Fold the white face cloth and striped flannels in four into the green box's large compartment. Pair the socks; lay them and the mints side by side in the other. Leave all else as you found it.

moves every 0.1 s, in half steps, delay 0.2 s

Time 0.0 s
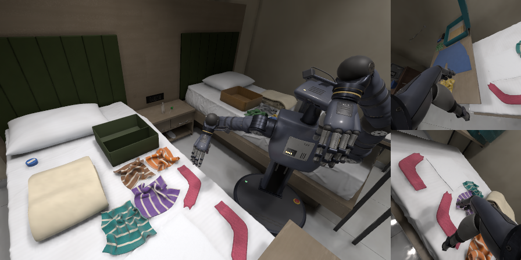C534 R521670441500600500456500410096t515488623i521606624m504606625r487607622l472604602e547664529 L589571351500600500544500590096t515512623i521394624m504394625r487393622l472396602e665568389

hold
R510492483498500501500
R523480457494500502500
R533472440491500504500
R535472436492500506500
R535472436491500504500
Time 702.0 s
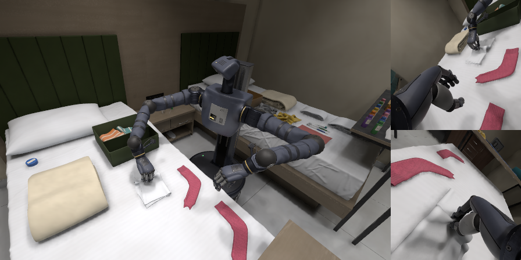C534 R449699426504600495566494425000t515535625i521551626m505550625r487547622l472549609e432638522 L540654384483599499598517503038t515480624i521427625m504427625r487426622l473424609e643618417

R500486500
R500490500
hold
hold
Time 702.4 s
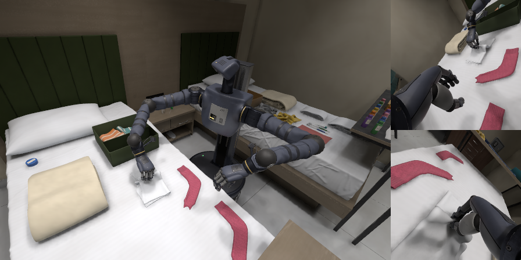C534 R449696426503600496566494425000t515535625i521551626m505550625r487547622l472549609e432636522 L540654384483599499598517503038t515480624i521427625m504427625r487426622l473424609e643618417

hold
R500490500
R500482500
R500476500e498480497
R500478503
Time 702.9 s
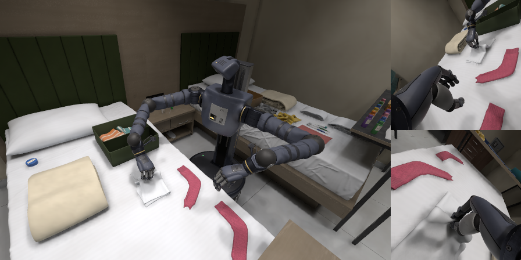C534 R449695426503600496566494425000t515535625i521551626m505550625r487547622l472549609e432635522 L540654384483599499598517503038t515480624i521427625m504427625r487426622l473424609e643618417

R500476503
R500476500
R500476500
R500478500
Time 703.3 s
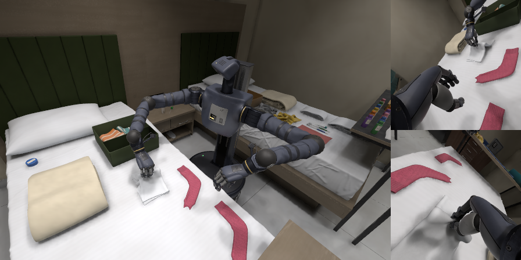C534 R449689426503600495566494425000t515536625i521551626m505550625r487547622l472549609e431632523 L540654384483599499598517503038t515480624i521427625m504427625r487426622l473424609e643618417

R500486500
hold
hold
hold
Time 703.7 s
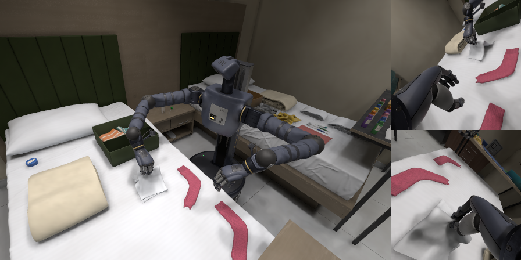C534 R449685426503600495566494425000t515536625i521551626m505550625r487547622l472549609e431630523 L540654384483599499598517503038t515480624i521427625m504427625r487426622l473424609e643618417

R500508500503500500500
R500516500
R500518500
R500516500
hold
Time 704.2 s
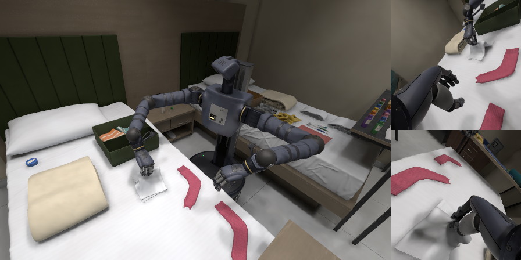C534 R449687426503600497566495425000t515536625i521551626m505550625r487547622l472549609e431631522 L540654384483599499598517503038t515480624i521427625m504427625r487426622l473424609e643618417

R500502500
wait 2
Rt505538480i497479490m500492495r500503501l499503500
Rt502516493i500502499m499508499r499515502l497512502
Rt500487500i500522501m499522501r499529501l499529501
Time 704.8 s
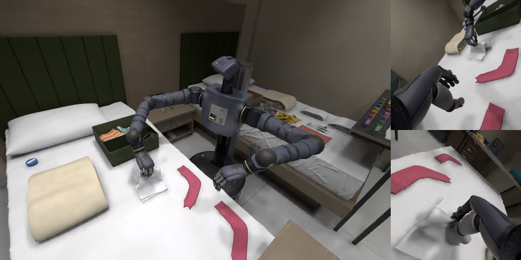C534 R449689426503600497566495425000t515536625i521551626m505550625r487547622l472549609e431632522 L540654384483599499598517503038t515480624i521427625m504427625r487426622l473424609e643618417

Rt500474501i500529500m500525501r500527500l501531500
Rt500469501i498527498m500520500r501517499
Rt500483499i499514498m500514499r501510498l502509498
Rt500496499i499504499m500507499r501506499l501503499
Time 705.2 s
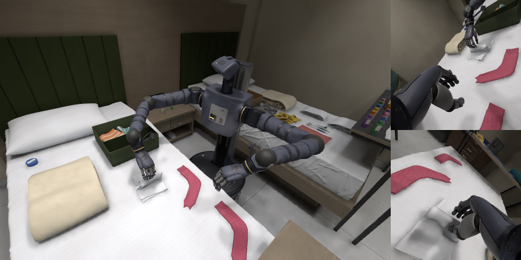C534 R449689426503600497566495425038t515521625i522574627m504572626r487575623l471579611e431632522 L540654384483599499598517503038t515480624i521427625m504427625r487426622l473424609e643618417

hold
hold
hold
hold
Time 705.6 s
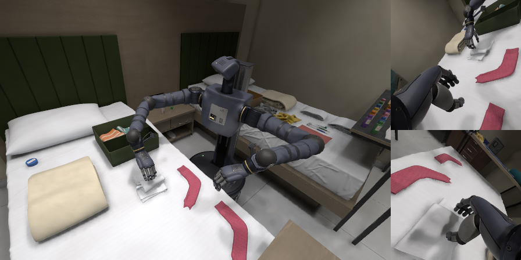C534 R449689426503600497566495425056t515511624i521582625m504582625r488582622l472584609e431632522 L540654384483599499598517503038t515480624i521427625m504427625r487426622l473424609e643618417

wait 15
R509500491507502507500t500505500i500498500r500497500l500497500
R516500481518506515500t501515499i500493500m500497500
R519498475520506518500t500506500i500498500m500499500
R520500476519506516500t501515498i500492500m500495500
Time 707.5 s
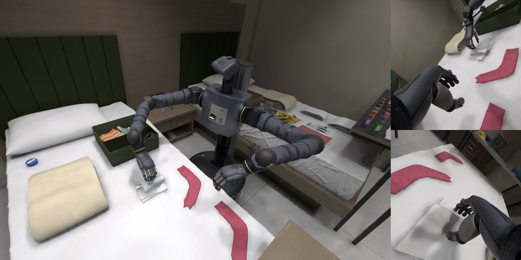C534 R450689425500600501565501424053t515514624i521581625m504582625r488581622l473582609e432631521 L540654385483599499598517503038t515480624i521427625m504427625r487426622l473424609e643618417

R518500477519506516500t499494500i500501500m500499500e532470445 Le500498500
R518500477519506516500
R516508481520504518500t499490501
R512520486520502515500
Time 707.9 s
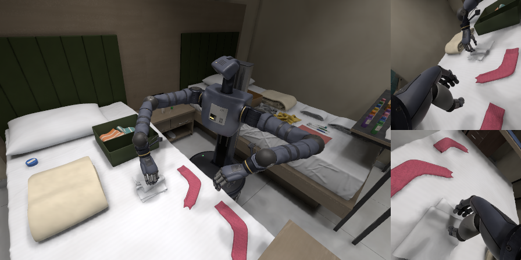C534 R454689421488598516560520422040t515522624i521576625m504578625r488579622l472581609e438625509 L540654385483599499598517503038t515480624i521427625m504427625r487426622l473424609e643618417

R506524488520502515500
R507524490518502515500
R505520497511502509500
R498518504
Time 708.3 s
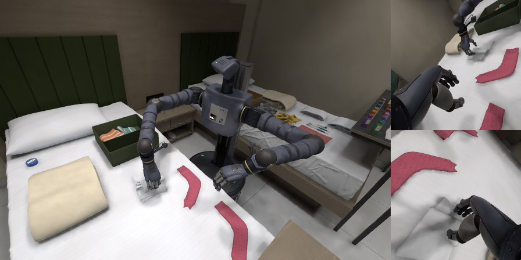C534 R456693418477592531555538426049t515515624i521579625m504579625r488579622l472581609e447623498 L540654384483599499598517503038t515480624i521427625m504427625r487426622l473424609e643618417

R493518507
R493516507
R495514506
R496516505
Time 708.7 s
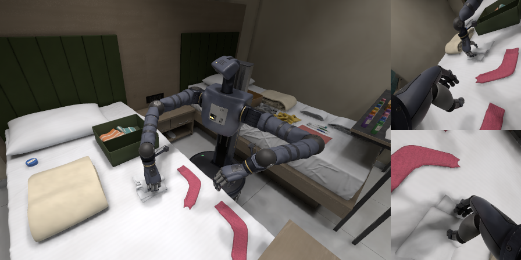C534 R455696419475591534553542427049t515515624i521579625m504579625r488579622l472581609e450625495 L540654385483599499598517503038t515480624i521427625m504427625r487426622l473424609e643618417

R495516506
R495514506
R498510504
hold
